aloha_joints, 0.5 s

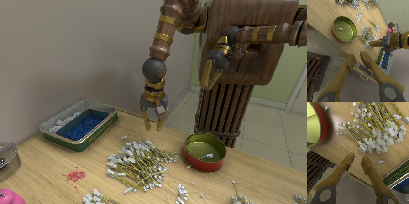R joints 124 2 -15 103 30 -22 -45, 450 -338 848, 2 -2 -100, 11 -99 2, 20. L joints 90 -6 82 120 42 88 -10, 326 -158 967, 57 -37 -73, 44 -62 65, 14. Torso joints 401. Camera 887 -258 1204, -85 -15 -50, -17 99 -1
[1.562, -0.105, 1.428, 2.088, 0.732, 1.527, -0.172, 0.14, 2.164, 0.030, -0.268, 1.803, 0.532, -0.385, -0.783, 0.20, 0.401]

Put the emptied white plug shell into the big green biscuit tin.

[1.562, -0.106, 1.427, 2.087, 0.732, 1.527, -0.172, 0.14, 2.053, 0.125, -0.457, 1.696, 0.805, -0.467, -0.383, 0.20, 0.401]
